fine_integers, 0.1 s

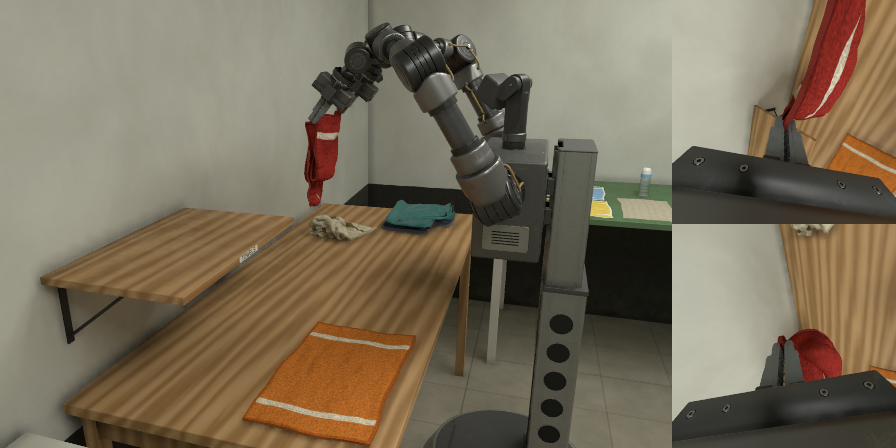R 590 -103 549, 62 0 -78, -78 0 -62, 4. L 589 137 550, 62 0 -78, -78 0 -62, 3. Base. Camera -24 1668 765, 32 -89 -31, -94 -34 -2
58952,-10307,54918,-18356,18347,-6395,415,58941,13690,55037,-18367,18288,-6424,345,0,0,0

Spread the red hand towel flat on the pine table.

56722,-10619,52828,-18600,18570,-6145,245,56702,13477,52947,-18611,18511,-6174,348,-3,0,2
